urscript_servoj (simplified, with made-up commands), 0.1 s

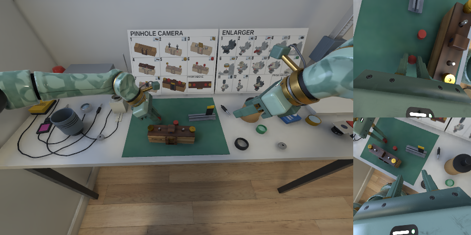R joints 108 65 -83 132 -120 79 6, 486 -180 195, 40 37 -84, 67 -74 0, 50. L joints 103 34 -109 87 -85 55 -57, 581 96 29, 5 -48 -88, -100 -10 0, 22. Torso joints 208. Base. Head 2 49. Camera 204 3 474, 65 2 -76, 4 -100 0
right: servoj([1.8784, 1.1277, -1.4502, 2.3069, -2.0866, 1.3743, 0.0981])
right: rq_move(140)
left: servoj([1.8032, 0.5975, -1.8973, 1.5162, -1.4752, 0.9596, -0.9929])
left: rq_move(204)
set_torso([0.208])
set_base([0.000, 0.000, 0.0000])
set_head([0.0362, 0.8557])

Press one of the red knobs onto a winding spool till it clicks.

left: servoj([1.8571, 0.6124, -1.8847, 1.5464, -1.4684, 1.0104, -0.9866])
left: rq_move(255)
set_base([0.000, 0.000, -0.0001])
